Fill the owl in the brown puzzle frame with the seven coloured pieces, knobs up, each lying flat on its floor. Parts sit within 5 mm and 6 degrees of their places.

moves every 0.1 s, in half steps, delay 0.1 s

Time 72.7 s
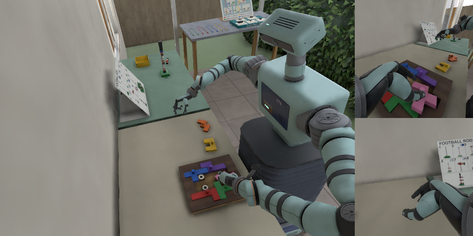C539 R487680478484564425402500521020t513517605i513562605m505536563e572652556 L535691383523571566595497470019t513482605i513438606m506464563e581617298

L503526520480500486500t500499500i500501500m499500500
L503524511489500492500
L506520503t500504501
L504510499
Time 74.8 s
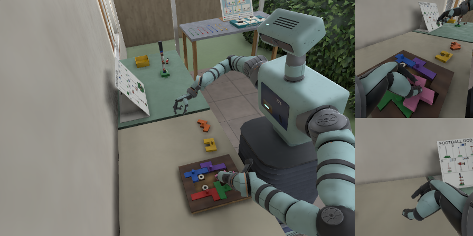C539 R487680478484564425402500521020t513517605i513562605m505536563e572652556 L536698387530577557595485471002t513471604i513450605m505464559e576624300

L501454499t501492498m500500497
L503454500
L501462501
L501478501m500500498
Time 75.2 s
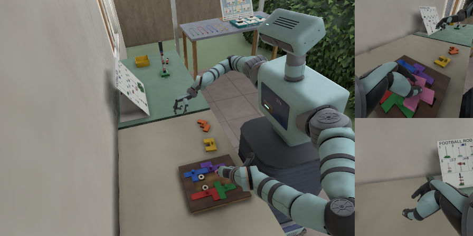C539 R487680478484564425402500521020t513517605i513562605m505536563e572652556 L536689387530577557595485472002t513471604i513449605m505463556e577616300

hold
hold
Lm500499498
L504500501500502500500
L504510510507510504500
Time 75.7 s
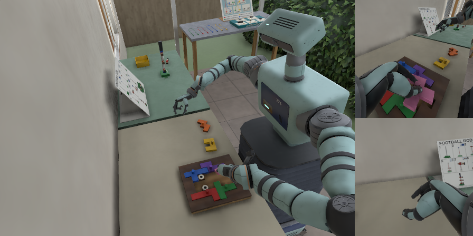C539 R487680478484564425402500521020t513517605i513562605m505536563e572652556 L535687387530577557595485471002t513471604i513449605m505463555e577614300

L503522517514520508500
L502530516517522508500e427466546
L500532508516522510500e423464553
L501528504513518507500
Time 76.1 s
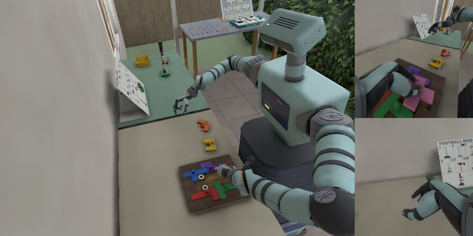C539 R487680478483564425402500521020t513517605i513562605m505536563e572652556 L536692390533573560591492459003t513471604i513449605m505462553e568611305

L503524500509514503500
L504512499504508501500
hold
hold
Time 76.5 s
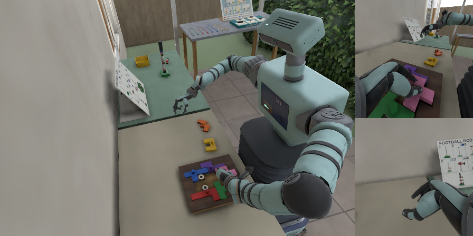C539 R487680478484564425402500521020t513517605i513562605m505536563e572652556 L536697390538570561586498449003t513471604i513449605m505462553e559610312

hold
L500500500503498500500
L500502500506498500500e503516494
L503504500e506516491
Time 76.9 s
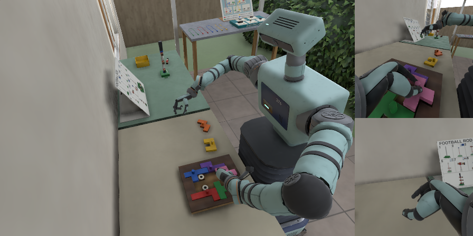C539 R487680478484564425402500521020t513517605i513562605m505536563e572652556 L536697390537569562586499449003t513471604i513449605m505462553e559610312

L503506500e504514493
L503508500
L504510501
L504510501501502501500
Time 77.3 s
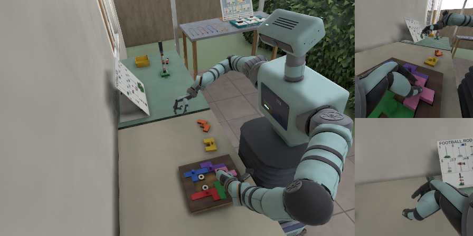C539 R487680478484564425402500521020t513517605i513562605m505536563e572652556 L536699390537568563586499450003t513471604i513449605m505462553e560614310

L504510501
hold
hold
hold
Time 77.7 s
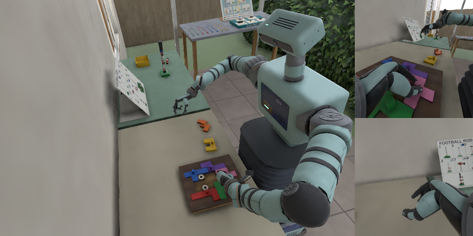C539 R487680478484564425402500521020t513517605i513562605m505536563e572652556 L536702391538568563586500449003t513471604i513450605m505462553e560616310

L503498500500502500500t501493498i501506498
Lt500498500i500502500
Lt500501500i500499500
L503494500t500501500i500499500
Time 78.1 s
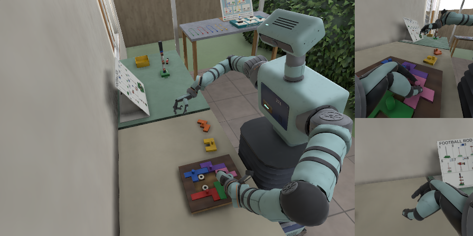C539 R487680478484564425402500521020t513517605i513562605m505536563e572652556 L536702391538568563585500448003t513471605i513449605m505462553e559616311

L501474501t500502500i500498500
L499454510t500502500i500498500
L492450540t500506500i500495500m500500501
L486456571501500499500t500509500i500492500m500500503
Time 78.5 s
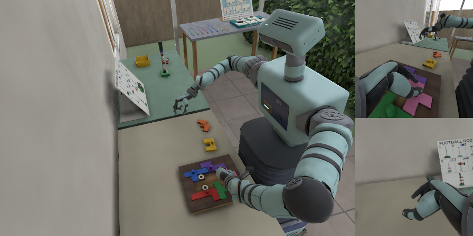C539 R487680478484564425402500521020t513517605i513562605m505536563e572652556 L536695393538568563586500448007t513474605i513447605m505462553e560612311

L482472586503502497500t500508500m500500504
L478488593m500500505
L478496596503502500500i500498500m500500505
L479496595m500500504
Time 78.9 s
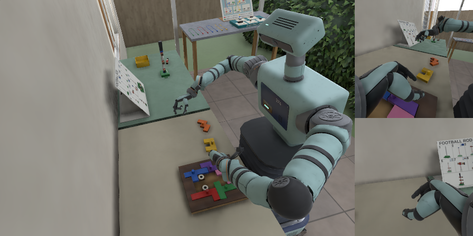C539 R487680478484564425402500521020t513517605i513562605m505536563e572652556 L531691413540567563585499447019t513482605i513439605m505463558e554618315

L478496596506500500500m500501504
L478498596
L478498596503500500500
L475498596503500500500
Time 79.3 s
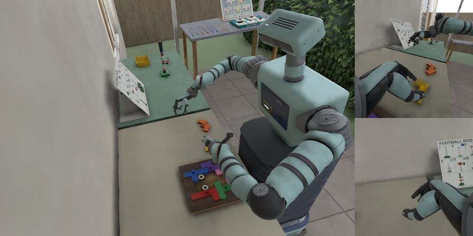C539 R487680478484564425402500521020t513517605i513562605m505536563e572652556 L526691434542565563584499445019t513483605i513439605m505464562e547638325

L477498598503500500500
L478500596504500499500e465520589
L478504593e469510594
L478506593503500500500e475506596
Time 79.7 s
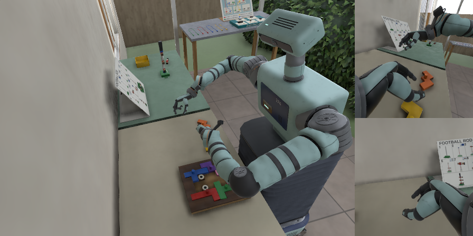C539 R487680478484564425402500521020t513517605i513562605m505536563e572652556 L521691456544563564583499444019t513483605i513439605m505464562e539644343

L481512585e482502592
L482516572501500501500e488498584
L485516555503500503500e495504568
L489516540e503518548
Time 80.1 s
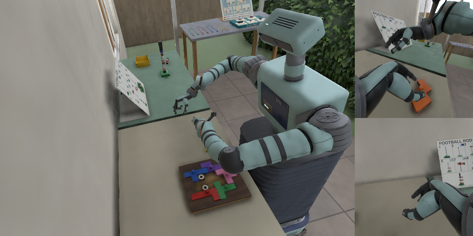C539 R487680479484564425402500521020t513517605i513562605m505536563e572652556 L517694474546562564582499443019t513483605i513439605m505464562e534643364

L493508521501498501500
hold
L501498499
hold
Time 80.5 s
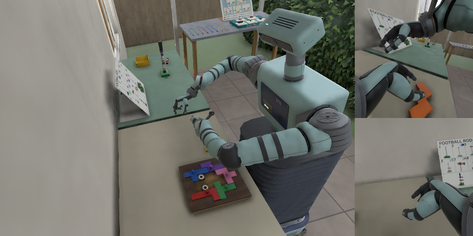C539 R487680478484564425402500521020t513517605i513562605m505536563e572652556 L515696478545561565582500443019t513483605i513439605m505464562e534645370

L504502501t500498500i500502500
L511518508t500495499i500504499m500500499e511534508
L517536517t500498500i500502500m499500500e518552515
L513540513
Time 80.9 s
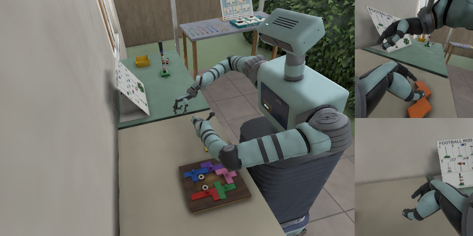C539 R487680478484564425402500521020t513517605i513562605m505536563e572652556 L517700480545561565582500443015t513480604i513441605m505464562e535648371

L509532506500498500500m500500501
L504516501
L504504499
hold
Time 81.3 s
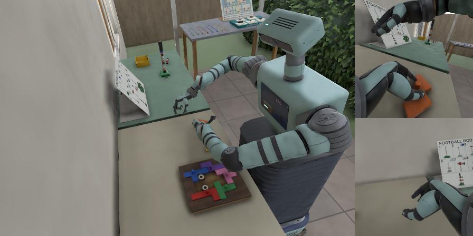C539 R487680478484564425402500521020t513517605i513562605m505536563e572652556 L518706482544561565583500444016t513481605i513440605m505464563e538655373

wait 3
L504494499
L506494497
L506494497
hold
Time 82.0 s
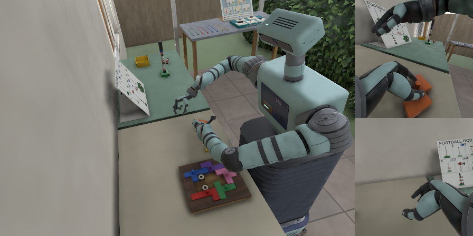C539 R487680478484564425402500521020t513517605i513562605m505536563e572652556 L518706481544561565583500444016t513481605i513441605m505464563e538655373

hold
Lt500496500i500503500
Lt500494500i500505500
Lt500494500i500505500
Lt500495500i500505500
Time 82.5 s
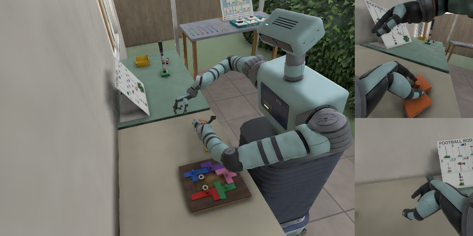C539 R487680478484564425402500521020t513517605i513562605m505536563e572652556 L518705481544561565583500444011t513477605i513444606m505464563e538655373

Lt500495500i500505500
Lt500495500i500505500
Lt500495500i500506500
Lt500498499i500503499
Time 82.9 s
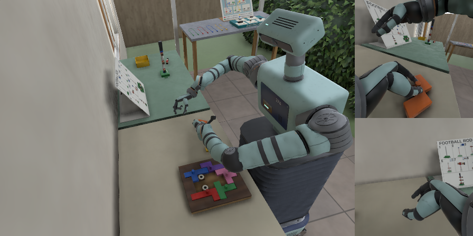C539 R487680478484564425402500521020t513517605i513562605m505536563e572652556 L518705481544561565583500444004t513472605i513448606m505464563e538655373

Lt500494498i501506498m500500498
Lt501491497i502509497m500500497
L504494499
L504486499t501490497i501509497m500500497
L503476497m500500497
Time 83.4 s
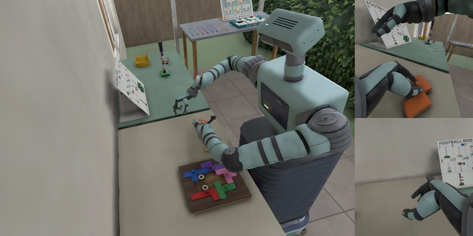C539 R487680478484564425402500521020t513517605i513562605m505536563e572652556 L518705481544561565583500444002t513471605i513450606m505464561e538655373

L503462497
L504452499t501491497m500500497
L504454499
L506462500
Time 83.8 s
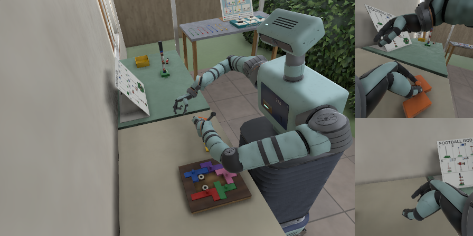C539 R487680478484564425402500521020t513517605i513562605m505536563e572652556 L518698481544561565583500444002t513471605i513450605m505463557e537653371

L504474499m500500498
hold
hold
Lm500499498
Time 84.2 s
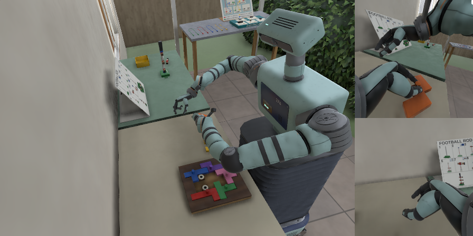C539 R487680478484564425402500521020t513517605i513562605m505536563e572652556 L518693481544561565583500444002t513471604i513450605m506463555e536651370

L504496496
L506488475500496500500
L508476449500490500500
L509472422501484499500
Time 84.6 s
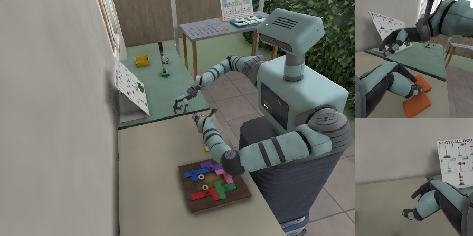C539 R487680479484564425402500521020t513517605i513562605m505536563e572652556 L518692477543561566584500446003t513471604i513450605m506462553e537652367

L511472404503480500500
L511480395503480500500
L512492394501480499500
L512498391500478500500
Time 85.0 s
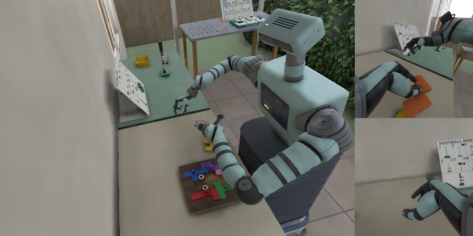C539 R487680478484564425402500521020t513517605i513562605m505536563e572652556 L519687459533561572591501458003t513471604i513450605m506462553e545660346

L512500391500478500500e565512409
L512500391501478499500
L511500392501478499500
L511498392501480499500
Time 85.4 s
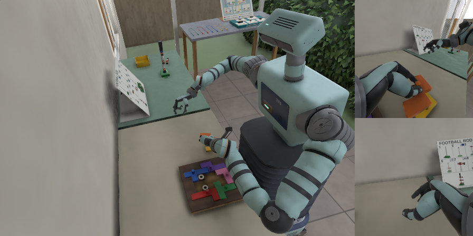C539 R487680478484564425402500521020t513517605i513562605m505536563e572652556 L520687435520560577597501475003t513471604i513450605m506462553e560664325

L511498392501480499500
L511500392501478499500
L511500392500478500500
L512500394500478500500e582458446
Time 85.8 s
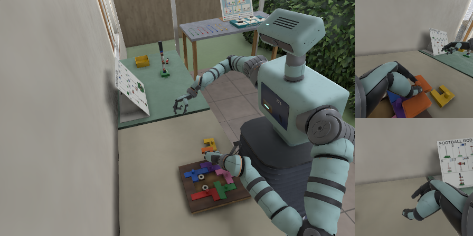C539 R487680478484564425402500521020t513517605i513562605m505536563e572652556 L522687408505560580600500493003t513471604i513450605m506462553e578661309

L511504401501480499500
L508520424501484499500
L505538449500488500500
L503542475
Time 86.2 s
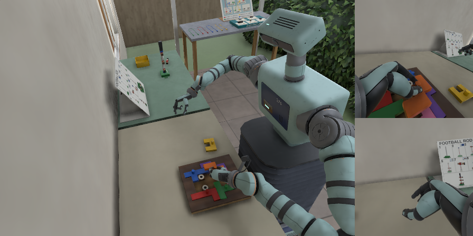C539 R487680478484564425402500521020t513517605i513562605m505536563e572652556 L523690390495559580600500506003t513471604i513450605m506462553e594654300

L501536493
L503518500
L503504500
hold
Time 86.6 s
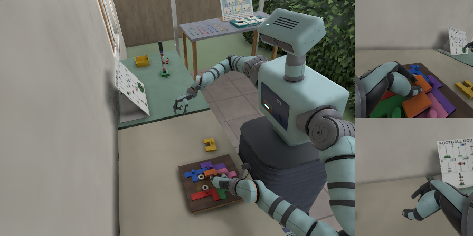C539 R487680478484564425402500521020t513517605i513562605m505536563e572652556 L523697387493559580600500509003t513471604i513450605m506462553e598657301

hold
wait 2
L500496500
L499498501
hold
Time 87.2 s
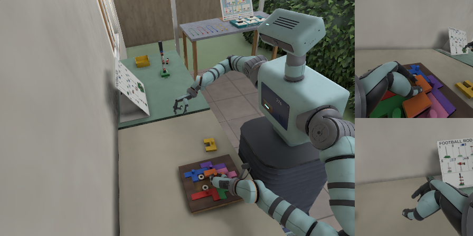C539 R487680478484564425402500521020t513517605i513562605m505536563e572652556 L523697387493559580600500509003t513471604i513450605m506462553e598657301

hold
hold
L504496499499498501500
L504498499
L503502500
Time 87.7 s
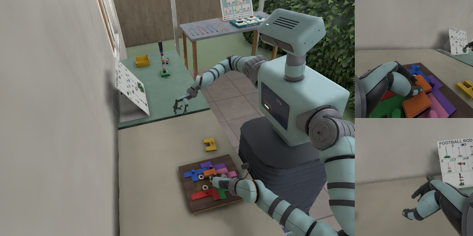C539 R487680478484564425402500521020t513517605i513562605m505536563e572652556 L523697387493560580600500509003t513471604i513450605m506462553e598658301

L503506500
L503510500
L503510500
L501510501
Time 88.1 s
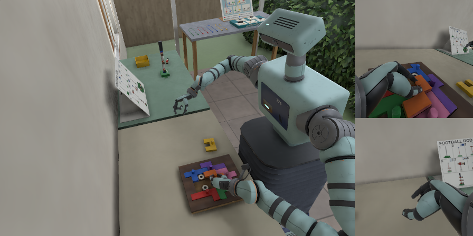C539 R487680478484564425402500521020t513517605i513562605m505536563e572652556 L523699387492560580600500509003t513471604i513450605m506462553e599659301

L501510501
hold
hold
hold
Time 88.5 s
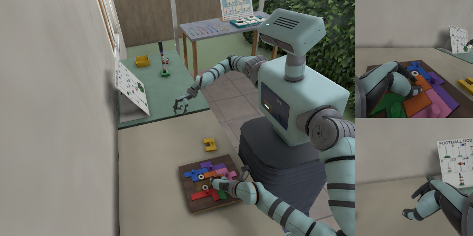C539 R487680478484564425402500521020t513517605i513562605m505536563e572652556 L523702388492560580600500509003t513471604i513450605m506462553e599661302

Lt501496499i501504499
L503498500499500501500t501500500i500501500
Lt500501500i500499500
L501492499500500500500t500502500i500498500
L501474501t500502500i500498500
L503454511500504500500t500503500i500497500
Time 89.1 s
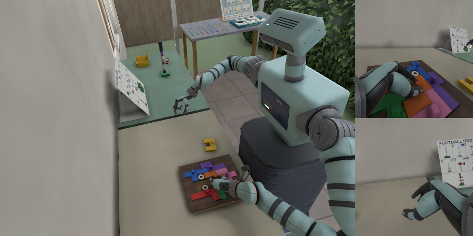C539 R487680478484564425402500521020t513517605i513562605m505536563e572652556 L523701387492560579600501509005t513473605i513448606m506462553e599660302

L502450538499516499500t500508500i500492500m500501503
L498456565497528500500t500509500i500492500m500502504
L498470582497534500500m500501506
L501484588497536500500m500500505e397476530
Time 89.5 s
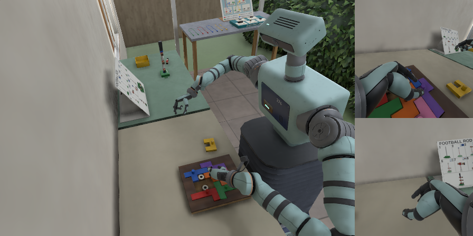C539 R487680478483564425402500521020t513517605i513562605m505536563e572652556 L523692396501561579600500498014t513479605i513442606m506463555e589655302

L501492591496536501500m500499505
L501498591494536500500
L501502591496536501500
L501504591496534501500
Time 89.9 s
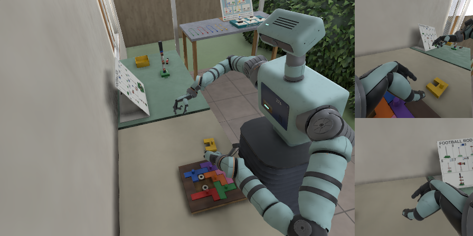C539 R487680478484564425402500521020t513517605i513562605m505536563e572652556 L524691415522563574596500471020t513483605i513439606m506463561e567651310

L502510583497532500500
L502514575497530500500
L500514559497522503500
L502514544499514501500
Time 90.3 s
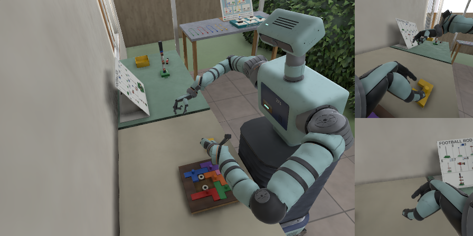C539 R487680478484564425402500521020t513517605i513562605m505536563e572652556 L524694434540565565585499448020t513483605i513439606m506463562e547643327

L503508523499508501500
hold
hold
hold
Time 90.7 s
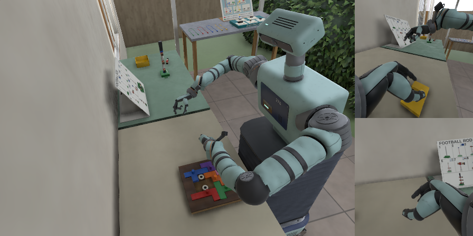C539 R487680478484564425402500521020t513517605i513562605m505536563e572652556 L524696440544566561581500442020t513483605i513439606m506463562e541639335

hold
hold
L509510506t500496499i500504499
L516522513501498499500t500492499i500508499m500500499
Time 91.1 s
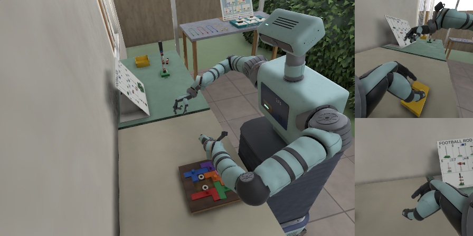C539 R487680478484564425402500521020t513517605i513562605m505536563e572652556 L524696440543566561582500442020t513483605i513439606m506463562e541639334

L516528513t500497500i500503500m500500501
L513530513t500495499i500505499m500500499
L510526507501500501500t500503500i500497500m500500501
L504518501
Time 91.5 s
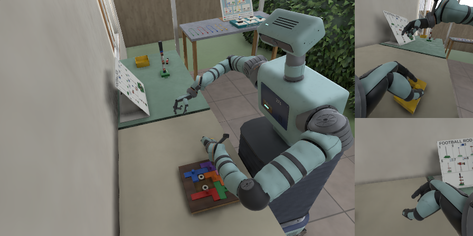C539 R487680478484564425402500521020t513517605i513562605m505536563e572652556 L527703443544565562582499443011t513477604i513445605m506463562e544649336

L503508500t500503501
hold
hold
hold
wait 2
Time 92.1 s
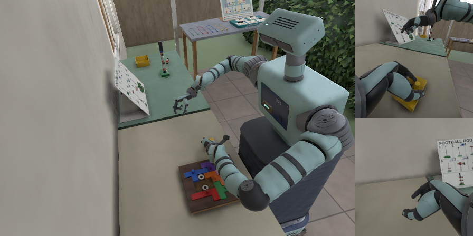C539 R487680478484564425402500521020t513517605i513562605m505536563e572652556 L527705443543565562582500443016t513480605i513441605m506463562e544651336

hold
L503496497
hold
L504498499
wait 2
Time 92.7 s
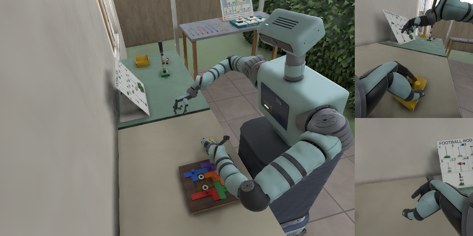C539 R487680478484564425402500521020t513517605i513562605m505536563e572652556 L527705443543565562582500443016t513480605i513441605m506463562e545651336

Lt500493500i500504500
hold
hold
Lt500495500i500504500
Lt500495500i500504500
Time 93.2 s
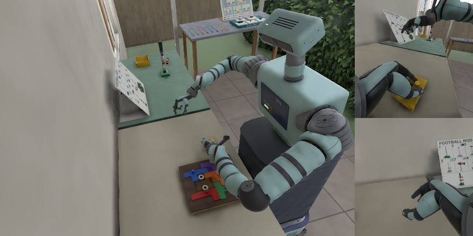C539 R487680478484564425402500521020t513517605i513562605m505536563e572652556 L527705443543565562582500443008t513474605i513445605m506463562e545651336

Lt500495500i500504500
Lt500495500i500504500
Lt500497499i500503499
Lt500493497i501507498m500500498
Lt500492496i501508497m500500497
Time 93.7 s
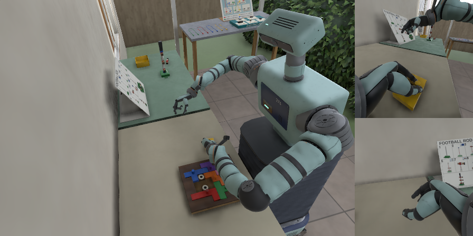C539 R487680478484564425402500521020t513517605i513562605m505536563e572652556 L527705443543565562582500443003t513471605i513447606m506463562e545651336

L503492500t500491497i501509498
L503482500t501491498m500500497
L501470499m500500497
L504456499t501494499i501506498
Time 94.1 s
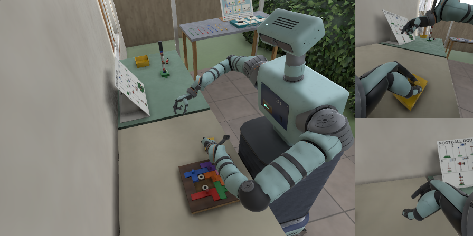C539 R487680478484564425402500521020t513517605i513562605m505536563e572652556 L527705443543565562582500443002t512470604i513448605m506463560e544651336

L504452499t501496499i501504499m500500497
L503456500
L503468500m500500499e492472500
Lm500500501
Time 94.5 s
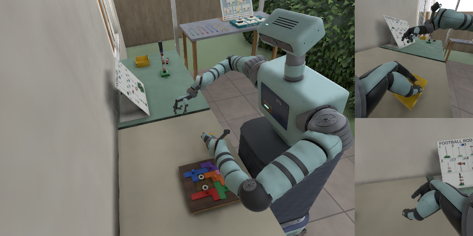C539 R487680478484564425402500521020t513517605i513562605m505536563e572652556 L527696443543565562582500443002t512470605i513448606m506463556e544646334

hold
hold
hold
L501492482500486500500
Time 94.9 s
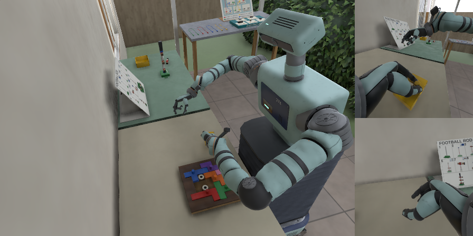C539 R487680478484564425402500521020t513517605i513562605m505536563e572652556 L527693443543565562582500443002t513470605i513448606m506463557e543644334

L497486460500470500500
L493482445500456500500
L490482439500448500500t501495498i500506498
L488484435500444503500t501494498i501507498
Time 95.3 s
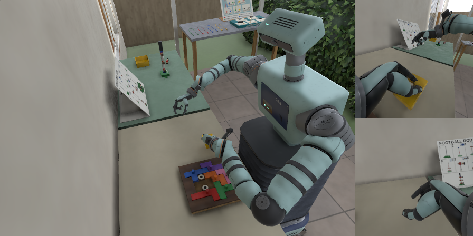C539 R487680478484564425402500521020t513517605i513562605m505536563e572652556 L525691436530565569592499461003t513470605i513448606m506463557e554657326

L487488434500442503500t501493498m500500499
L487492434500440500500t501492498i501508498m500500498
L487494434500440500500i501509497e562554502
L487496434499440501500m500500498e555550512
